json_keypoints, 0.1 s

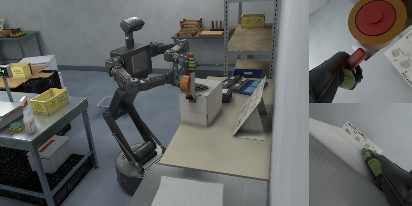R 571 42 975, 43 16 -89, 84 30 46, 28, tips 50 106 74, 27 144 97, 4 154 102, -18 144 97, -40 123 85. L 660 -30 1227, 78 61 -13, -60 79 7, 0, tips 10 -54 112, 20 -36 98, 6 -37 71, -9 -32 68, -19 -31 76. Base. Camera 1670 -1548 1845, -62 66 -42, 75 65 -9
{"right": {"points": [519.6, 22.5, 1081.5, 551.1, 34.9, 963.9, 591.1, 49.3, 985.9], "thumb": [49.6, 105.8, 74.1], "index": [26.6, 143.9, 96.8], "middle": [4.1, 153.6, 101.9], "ring": [-17.7, 144.3, 97.1], "little": [-39.9, 123.2, 84.9]}, "left": {"points": [565.8, -102.5, 1242.0, 653.8, -21.6, 1227.4, 665.9, -37.5, 1226.0], "thumb": [9.5, -53.6, 112.4], "index": [20.3, -36.4, 98.2], "middle": [5.6, -37.0, 71.0], "ring": [-8.8, -32.2, 67.9], "little": [-18.5, -30.8, 75.9]}, "base": [0.0, 0.0, 0.000]}

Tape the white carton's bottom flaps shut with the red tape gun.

{"right": {"points": [522.3, 22.1, 1072.5, 551.7, 33.4, 954.6, 589.4, 47.0, 973.6], "thumb": [48.7, 106.0, 74.3], "index": [26.6, 142.9, 97.7], "middle": [4.1, 148.3, 107.7], "ring": [-17.7, 141.3, 100.1], "little": [-39.9, 123.2, 85.0]}, "left": {"points": [566.3, -93.5, 1259.1, 654.8, -13.1, 1244.3, 666.8, -29.1, 1242.6], "thumb": [12.4, -68.7, 103.8], "index": [19.7, -30.8, 94.6], "middle": [5.5, -38.4, 67.4], "ring": [-9.3, -34.1, 65.6], "little": [-16.9, -31.6, 74.4]}, "base": [0.0, 0.1, 0.000]}
